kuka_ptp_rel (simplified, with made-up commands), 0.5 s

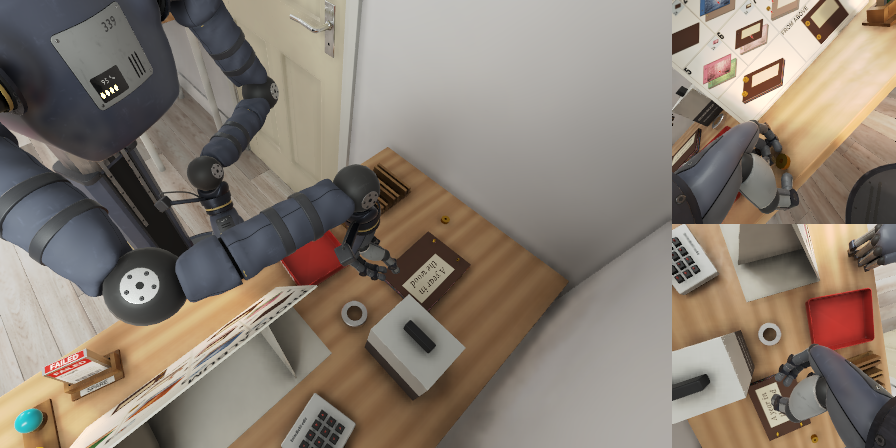R joints 64 10 -75 72 52 -83 -130, 625 -5 131, 75 13 -64, -64 -10 -77, 18, tips 15 30 125, 24 63 126, 7 64 125, -10 40 66, -21 39 59. L joints 14 22 -80 115 -8 -69 47, 273 -56 -5, 0 0 -100, -78 63 0, 20, tips 16 -23 106, 17 -72 107, 6 -43 74, -10 -40 66, -22 -39 59. Torso joints 761. Base. Camera 640 -339 743, -20 53 -82, 92 40 3

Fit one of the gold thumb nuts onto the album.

R: GRIP(18.4)
L: PTP_REL {A1 -0.01, A2 0.00, A3 0.01, A4 -0.11, A5 -0.01, A6 0.11, A7 0.01}
L: GRIP(12.4)
L: SET_thumb({thumb_x 0.9, thumb_y -5.1, thumb_z -0.1})
L: SET_index({index_x 0.1, index_y 7.2, index_z 0.0})
